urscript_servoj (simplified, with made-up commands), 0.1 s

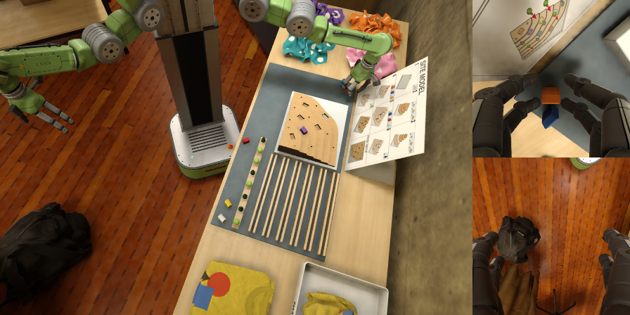R joints 62 -21 88 50 108 161 -11, 268 -548 222, 0 0 -100, 54 84 0, 126, tips 18 -74 147, 18 74 147, -18 74 147, -18 -74 147. L joints 62 14 50 22 33 -105 71, 323 644 42, -1 -1 -100, 16 -99 1, 30, tips 18 23 146, 18 -23 146, -18 -22 146, -18 21 146. Torso joints 788. Base. Camera 943 -100 1028, -41 14 -90, 29 96 1
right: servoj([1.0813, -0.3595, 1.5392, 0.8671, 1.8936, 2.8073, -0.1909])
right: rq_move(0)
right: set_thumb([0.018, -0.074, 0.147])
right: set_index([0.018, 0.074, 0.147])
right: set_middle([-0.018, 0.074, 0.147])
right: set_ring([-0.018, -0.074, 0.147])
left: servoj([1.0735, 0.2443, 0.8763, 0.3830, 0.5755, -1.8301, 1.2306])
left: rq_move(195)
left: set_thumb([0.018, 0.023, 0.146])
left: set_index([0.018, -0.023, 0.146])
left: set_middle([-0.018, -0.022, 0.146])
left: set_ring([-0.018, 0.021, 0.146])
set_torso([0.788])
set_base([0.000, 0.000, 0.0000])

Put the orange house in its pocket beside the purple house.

right: servoj([1.0814, -0.3599, 1.5456, 0.8617, 1.8910, 2.8101, -0.1935])
left: servoj([1.0731, 0.2503, 0.8684, 0.3799, 0.5718, -1.8218, 1.2271])
left: rq_move(207)
left: set_thumb([0.018, 0.020, 0.147])
left: set_index([0.018, -0.021, 0.146])
left: set_middle([-0.018, -0.020, 0.147])
left: set_ring([-0.018, 0.020, 0.147])
set_torso([0.787])
set_base([0.000, 0.000, 0.0002])
